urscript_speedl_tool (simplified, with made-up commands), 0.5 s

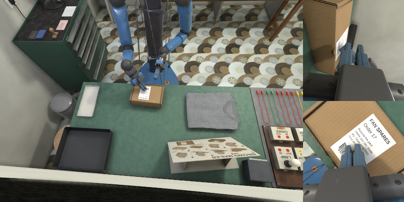R -111 999 594, 45 82 -34, -59 -1 -80, 6. L -24 965 668, -28 17 -94, -3 -99 -17, 12. Base. Camera 1088, -5 90 44, 100 6 0

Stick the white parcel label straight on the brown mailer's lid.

right: speedl(in_tool([0.005, -0.034, -0.035, 0.00, 0.00, 0.00]), a=5)
right: rq_move(233)
left: speedl(in_tool([0.000, 0.000, 0.000, 0.00, 0.00, 0.00]), a=5)
left: rq_move(222)
set_base([0.000, 0.000, 0.000])
